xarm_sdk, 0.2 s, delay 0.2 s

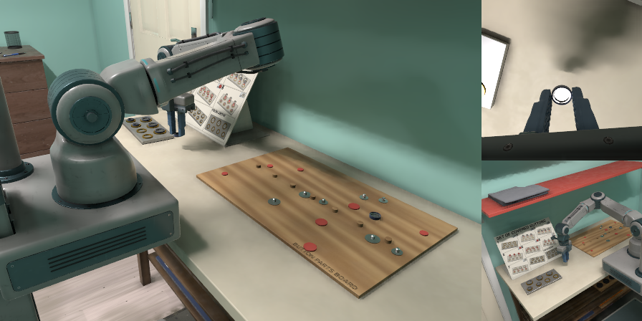R 386 337 61, 0 0 -100, 42 -91 0, 24. Base. Camera -82 -683 484, 52 74 -43, 83 -56 2
arm.set_servo_cartesian([385.8, 336.9, 61.2, 179.8, 0.0, 24.8])
arm.set_gripper_position(188)
base.move(0.0, 0.0, 0.0)

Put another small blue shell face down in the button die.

arm.set_servo_cartesian([358.5, 439.6, 61.3, 179.8, -0.3, 32.1])
arm.set_gripper_position(150)
